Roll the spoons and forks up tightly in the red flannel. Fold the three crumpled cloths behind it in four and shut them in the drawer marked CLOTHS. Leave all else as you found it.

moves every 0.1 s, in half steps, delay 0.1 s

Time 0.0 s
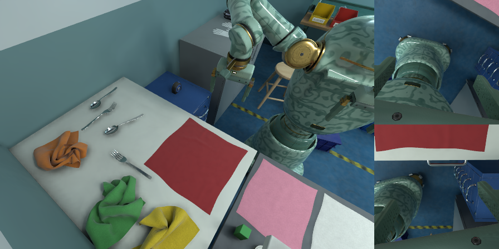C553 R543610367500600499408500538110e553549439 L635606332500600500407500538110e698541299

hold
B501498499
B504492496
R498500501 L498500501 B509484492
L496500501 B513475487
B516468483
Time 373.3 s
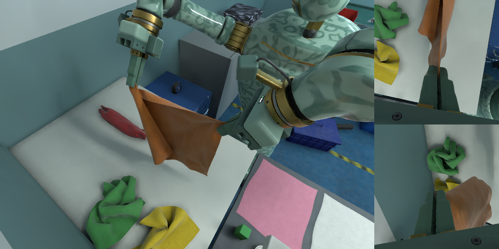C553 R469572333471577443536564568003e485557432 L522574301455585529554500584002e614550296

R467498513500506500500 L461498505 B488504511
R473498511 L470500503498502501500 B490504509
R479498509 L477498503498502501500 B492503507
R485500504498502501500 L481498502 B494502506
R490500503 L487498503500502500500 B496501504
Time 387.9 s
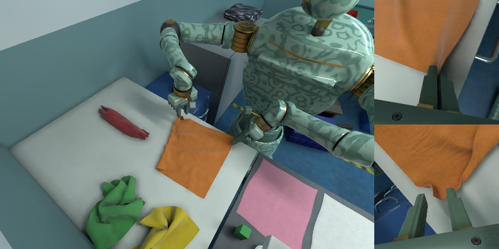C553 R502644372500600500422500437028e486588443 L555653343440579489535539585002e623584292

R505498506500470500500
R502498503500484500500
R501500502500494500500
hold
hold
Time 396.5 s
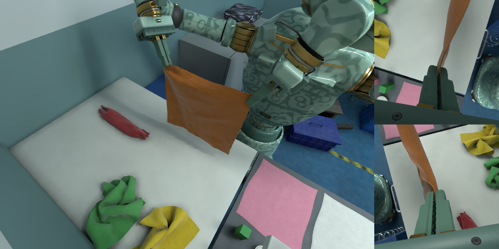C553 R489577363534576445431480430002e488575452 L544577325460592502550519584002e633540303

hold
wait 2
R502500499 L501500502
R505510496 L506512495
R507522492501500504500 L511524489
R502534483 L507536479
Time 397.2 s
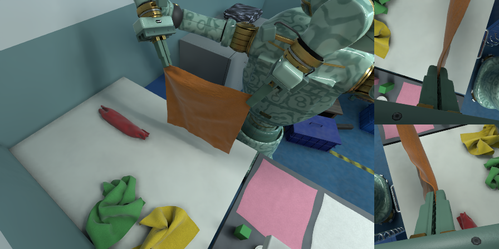C553 R489578363534576445431480430002e488576452 L544578325460592502550520584002e633540302

R492540473502500503500 L497540470
R479534463 L482536461
R470524455 L470524455
R466520453 L466520453
R467524455500502503500 L466524453498500501500
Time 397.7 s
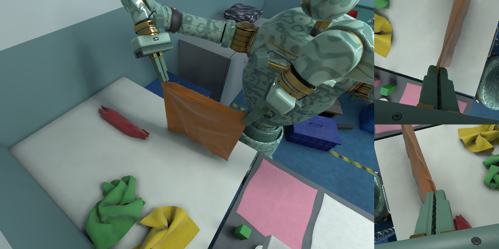C553 R486587355532578446432480430002e487578446 L541587316461592503551519584002e632547298

R468530456 L468530456497500502500e479524496
R470536458497504502500 L471536459495498504500e482522496
R472540461495504504500 L473540462494498505500
R473544465495504504500 L475544464494498505500
R476546466495504504500 L475546464494498505500
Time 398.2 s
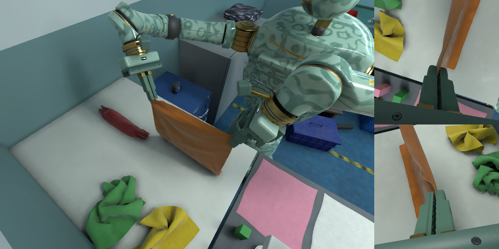C553 R478596343530578445431478431002e486580436 L533596305459591500550522584002e627554297

R477548467495504504500 L476548466495496506500
R478550469495504504500 L478548469
R478550472497504502500 L481548472495498504500
R482546476497504502500 L483546478
R487538483 L487540483497498502500
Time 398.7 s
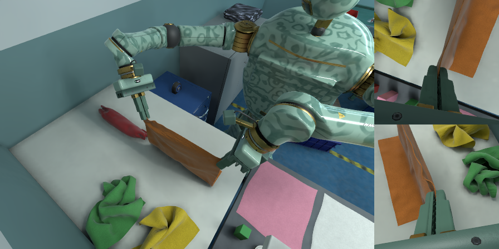C553 R471609334527577442430474434002e486587430 L527610296456590496547527584002e623564295

R491528489 L490528487
R495520491498502501500e499504496 L495520491
R498510497 L498510497498500501500
hold
hold
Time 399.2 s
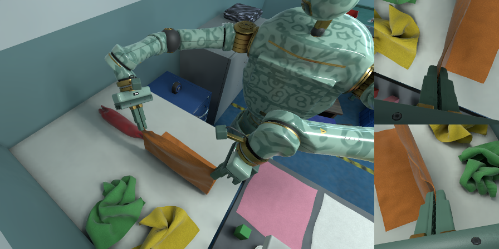C553 R469617331525576440429473435002e486589428 L524617292455589494546529584002e621569295

hold
hold
hold
hold
hold
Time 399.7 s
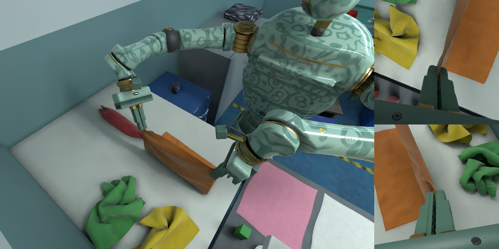C553 R469616331525576440429473435002e486589428 L524617292455589494546529584002e621569295

hold
hold
hold
R506510508498502504500 L504510505497498502500e509492498
R511524514498504507500 L509524511494498505500
R517536525497504510500 L512536516491496507500
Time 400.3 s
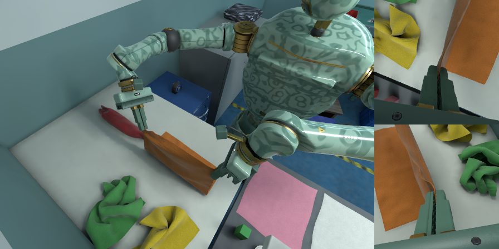C553 R470618332523576439429471436002e486590429 L525619293454589492545531584002e621568294

R520544530497506512500 L515544519487494510500
R522550531495508514500 L517550522487494510500
R522550531495508514500 L517550522486494508500
R522550531497508515500 L517550522485494509500
R520550532495508516500 L517550522485494509500
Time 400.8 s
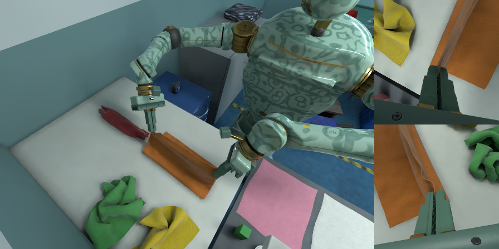C553 R475630339510576436429460442002e486594444 L528631298448583479538544581002e625569292

R520550532495506516500 L517550522486494508500
R522550531495506516500 L516550523485494507500
R520550530496508518500 L517550522485494507500
R519550531495506516500 L518548524485494507500
R519544528495504514500 L517544522488494507500
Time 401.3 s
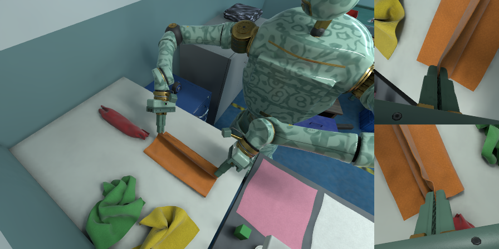C553 R480644347494573432432447449002e489596456 L532645304444575466530557576002e623575292

R516536523499504511500 L515538519489496506500
R512528519500504510500 L511528514492498503500
R508520514 L509518511496498501500
R503510508500500503500 L505510506497498500500
hold
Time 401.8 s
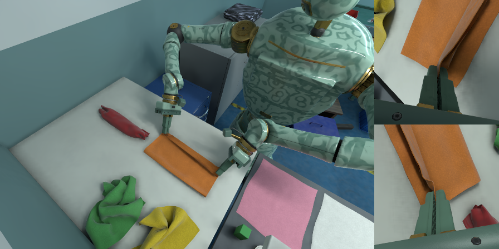C553 R483652352487571431436441451002e491598461 L535653308442571459526563573002e620583293

hold
hold
hold
R499486498502500499500 L500486500502502499500
R495472494505498496500 L499474496505502496500
R492460486505496494500 L497460492509502495500
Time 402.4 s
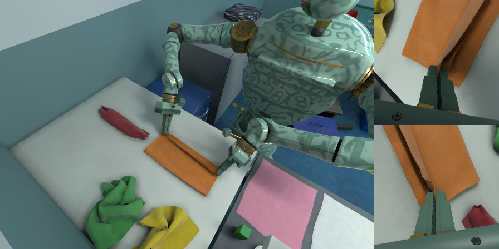C553 R483651351488572432435442451002e491597461 L535651308442571460527563573002e620582293

R488452481505496491500 L494452489512504493500e515458496
R486448478507496489500 L493448488514506492500e516454498
R486448478510494490500 L491448485514506492500e514460499
R484452477510494490500e488486461 L489450483515506493500e514466499
R483452475509494488500 L487452480515506493500
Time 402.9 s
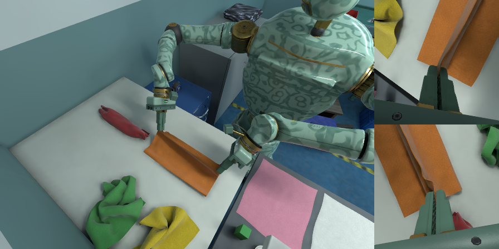C553 R479638346497577436433451444002e489595455 L533639305446579471534552578002e624572292

R482452473507492487500 L483452478514506492500
R481454472507492487500 L482452476514506492500
R480456470509494488500 L481454472512506493500
R478456469507494489500 L480458470512504493500
R476458466505496491500 L477462467511504494500
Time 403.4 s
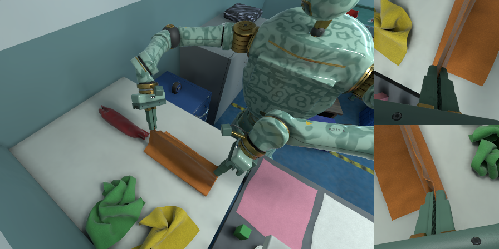C553 R474626339510581443432464436002e486592442 L528627298451586484541539582002e625567292

R473462465504498492500 L474464467508504497500
R472468461502498493500 L473466462503502498500
R472472461499498496500 L473470462502500499500
R476484466 L476484466
R479498473497502500500 L481500472
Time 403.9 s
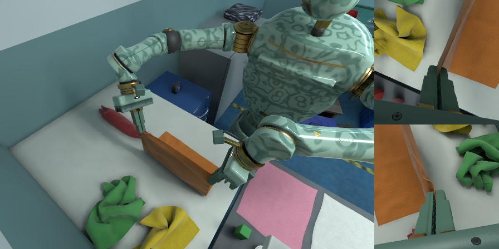C553 R467618329518581445432470433002e486589425 L521619288453588490544533583002e620569295

R487510483497502502500 L488510481497498502500
R494514492495502504500 L494514492495498504500
R499510498497502502500 L499510498
hold
hold
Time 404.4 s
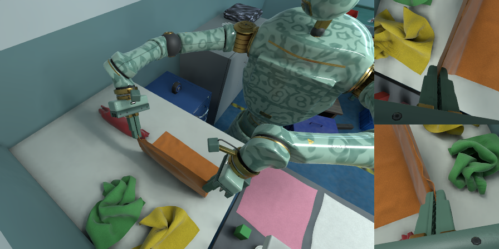C553 R464621325516580443431468435002e486590421 L519621285452587488543535583002e617572296

hold
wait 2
R506508508498502504500 L505508506497498502500
R512520516496504508500 L510518513494496505500
R517530525496506511500e496510554 L516528521489496506500
R522536528494508512500 L521534527488496507500
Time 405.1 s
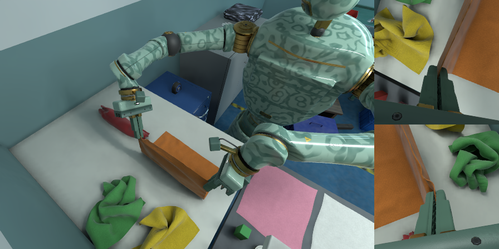C553 R466624327512580441431464437002e486592425 L520624286450585484541539583002e619571295

R525538532491506512500 L523538530486494508500e517490492
R524536534491506512500 L523538530488494507500e512490496
R525534536493506511500 L523536530489496506500e506494498
R528534536493504508500 L525536532489496506500
R525538536493504508500 L525536532489496506500
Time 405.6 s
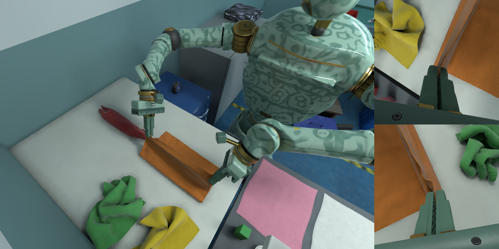C553 R472633336499576435432452445002e486595441 L526634294446579472534551579002e622570293

R524538534495504509500 L522538531489496506500
R524538534496504508500 L522538531491496505500
R524538534496504508500 L523538530490496503500
R524538534496504508500 L522538528490496503500
R523538536498504507500 L522538528492496503500
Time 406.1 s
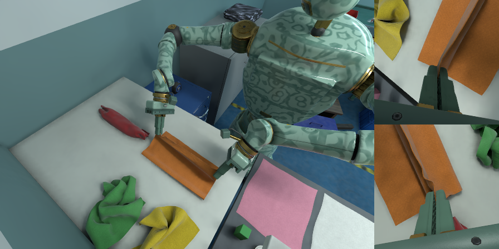C553 R478644345491573432434444450002e489597454 L531644302443574463529559575002e622573293

R522534531499502506500 L520534525495498504500
R518528524499500506500 L517530522494498502500
R512522519 L513524517496498501500
R508516514500502503500 L510516513
R505508509 L505506506498500501500
